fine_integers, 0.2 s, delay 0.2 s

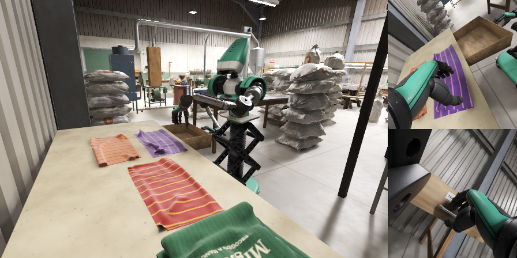R 192 -225 715, 89 0 -47, 47 1 89, 35, tips 15 22 125, 21 74 125, 5 70 125, -12 69 121, -28 71 109. L 590 205 971, -10 -5 -99, -8 100 -4, 69, tips 15 -5 125, 21 -89 126, 4 -89 125, -13 -89 121, -27 -89 109. Base. Camera 1054 1174 1268, -46 -84 -29, -88 48 1
19170,-22455,71491,15508,15612,9391,3478,1533,2217,12450,2137,7420,12454,457,6970,12483,-1237,6921,12144,-2800,7082,10923,59028,20483,97111,1219,-30357,702,6949,1530,-451,12478,2097,-8886,12561,363,-8913,12522,-1265,-8943,12134,-2690,-8864,10931,0,0,0

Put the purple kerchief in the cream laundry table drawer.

16908,-24316,76789,15496,15591,9393,3615,1545,2135,12482,2137,7220,12554,452,7117,12482,-1236,7320,12146,-2808,7468,10925,58530,19905,97052,1219,-30353,698,6965,1540,-529,12476,2092,-8907,12559,368,-8934,12524,-1260,-9030,12124,-2743,-9126,10833,9,4,0
